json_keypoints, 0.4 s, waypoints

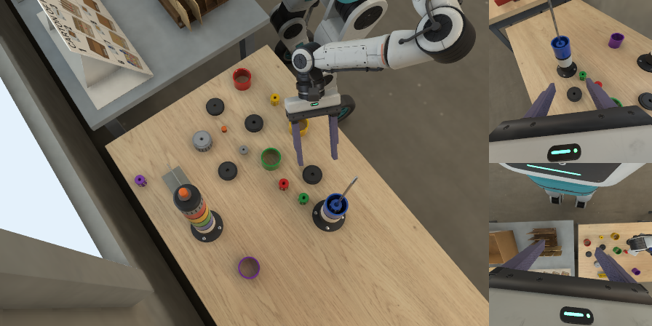R 300 53 482, 0 0 -100, 0 100 0, 128. L 349 554 116, 18 69 -70, 97 -25 -1, 78. Base. Camera 632 824 1132, -10 -31 -94, -91 41 -4
{"right": {"points": [300.4, 52.6, 602.2, 300.5, -21.4, 482.2, 300.5, 126.6, 482.2]}, "left": {"points": [327.6, 471.2, 199.7, 396.3, 542.1, 115.5, 301.1, 566.8, 116.1]}, "base": [0.0, 0.0, 0.000]}

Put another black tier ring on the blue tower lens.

{"right": {"points": [300.2, 52.6, 602.0, 300.2, -21.4, 482.0, 300.2, 126.6, 482.1]}, "left": {"points": [340.8, 470.4, 145.4, 403.9, 545.3, 60.4, 307.0, 562.5, 60.6]}}
